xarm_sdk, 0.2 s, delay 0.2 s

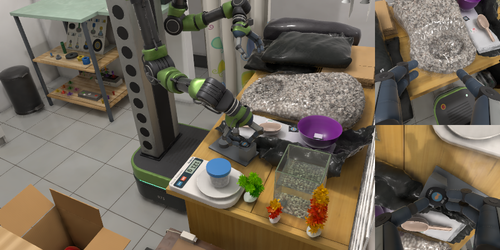R 548 -374 754, 12 9 -99, -93 -33 -14, 28, tips 0 -23 128, 12 24 131, -12 21 130. L 392 140 850, 61 -28 -74, -43 -90 0, 75, tips 0 47 146, 12 -45 147, -12 -45 147. Base. Camera 880 -1224 1504, -44 68 -58, 87 48 -10
right.set_servo_cartesian([548.0, -373.6, 754.1, -171.7, 2.4, -70.3])
right.set_gripper_position(192)
right.move_thumb(0.0, -23.0, 128.4)
right.move_index(11.5, 23.7, 130.6)
right.move_middle(-11.5, 21.4, 129.5)
left.set_servo_cartesian([392.3, 139.8, 850.5, -179.9, -42.0, -25.3])
left.set_gripper_position(505)
left.move_thumb(0.0, 46.7, 145.6)
left.move_index(11.5, -45.4, 146.7)
left.move_middle(-11.5, -45.3, 146.8)
base.move(0.0, 0.0, 0.0)

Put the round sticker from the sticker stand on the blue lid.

right.set_servo_cartesian([548.6, -373.8, 800.6, -171.7, 2.3, -70.3])
right.set_gripper_position(149)
right.move_thumb(0.0, -19.4, 127.8)
right.move_index(11.5, 19.0, 129.5)
right.move_middle(-11.5, 19.0, 129.5)
left.set_servo_cartesian([392.2, 139.9, 850.5, -180.0, -42.1, -25.2])
left.set_gripper_position(508)
left.move_thumb(0.0, 46.2, 145.6)
left.move_index(11.5, -45.4, 146.3)
left.move_middle(-11.5, -45.6, 146.8)
